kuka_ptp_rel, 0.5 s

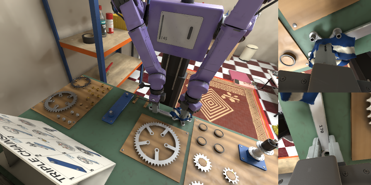R joints 114 -9 36 109 -70 -26 13, 343 10 11, -1 14 -99, 100 4 0, 21. L joints 131 -5 12 129 -70 -7 52, 340 158 35, 0 0 -100, -55 -83 0, 3. Torso joints 817. Base. Camera 840 99 546, -70 -28 -65, -43 90 8

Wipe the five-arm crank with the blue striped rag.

R: PTP_REL {A1 -0.11, A2 -0.03, A3 0.08, A4 -0.16, A5 0.18, A6 -0.19, A7 -0.09}
R: GRIP(0.0)
L: PTP_REL {A1 -0.83, A2 3.80, A3 -0.62, A4 -1.01, A5 0.06, A6 -2.46, A7 -2.25}
L: GRIP(5.1)
